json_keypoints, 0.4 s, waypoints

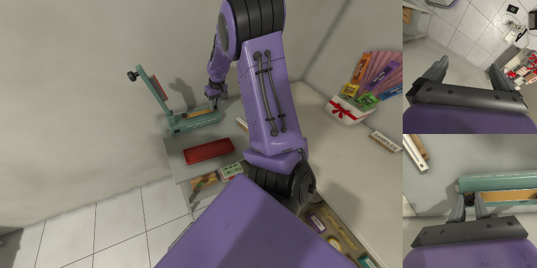R 453 -498 87, 0 0 -100, 29 96 0, 24. L 460 401 302, 0 0 -100, 0 100 0, 94. Head -45 52. Camera 104 -53 582, 43 -43 -79, -71 -71 0
{"right": {"points": [453.8, -497.7, 206.7, 447.0, -519.5, 86.8, 460.0, -477.0, 86.6]}, "left": {"points": [459.9, 400.9, 421.5, 459.8, 457.7, 301.4, 459.9, 343.7, 301.6]}, "head": [-0.786, 0.909]}

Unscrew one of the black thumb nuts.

{"right": {"points": [453.3, -498.2, 207.6, 466.5, -509.4, 87.5, 439.3, -486.0, 87.7]}, "left": {"points": [459.4, 401.0, 421.7, 459.4, 457.9, 301.6, 459.4, 343.9, 301.7]}, "head": [-0.784, 0.909]}
